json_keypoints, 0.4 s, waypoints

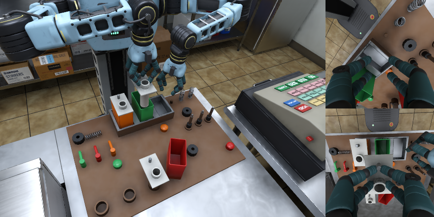R 386 -42 258, 2 0 -100, 3 100 0, 3, tips 18 -11 127, 19 8 127, -19 18 130, -19 -19 130. L 360 91 143, 0 -12 -99, 75 66 -8, 32, tips 19 24 131, 19 -24 132, -19 -24 131, -19 24 131. Base. Camera 862 -257 703, -55 36 -75, 46 88 9
{"right": {"points": [383.8, -42.1, 378.2, 386.0, -53.6, 258.2, 386.6, -30.5, 258.2], "thumb": [18.4, -11.3, 127.4], "index": [18.6, 8.0, 126.9], "middle": [-18.6, 18.2, 129.9], "ring": [-18.6, -19.2, 130.1]}, "left": {"points": [359.9, 105.0, 262.3, 379.2, 108.0, 141.1, 340.7, 73.9, 145.1], "thumb": [18.6, 24.2, 131.3], "index": [18.6, -23.5, 131.7], "middle": [-18.6, -23.9, 131.4], "ring": [-18.6, 23.7, 131.1]}, "base": [0.0, 0.0, 0.000]}

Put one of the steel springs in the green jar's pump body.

{"right": {"points": [366.0, -31.4, 376.8, 367.0, -40.2, 256.7, 367.5, -20.2, 256.9], "thumb": [18.4, 1.9, 121.2], "index": [18.6, -14.8, 112.1], "middle": [-18.6, -15.7, 109.9], "ring": [-18.6, 16.8, 109.1]}, "left": {"points": [352.3, 176.7, 232.0, 365.4, 200.0, 112.1, 339.2, 155.3, 111.8], "thumb": [18.6, 24.3, 131.3], "index": [18.6, -22.8, 131.6], "middle": [-18.6, -24.0, 131.3], "ring": [-18.6, 23.1, 131.0]}, "base": [0.0, -0.1, 0.000]}
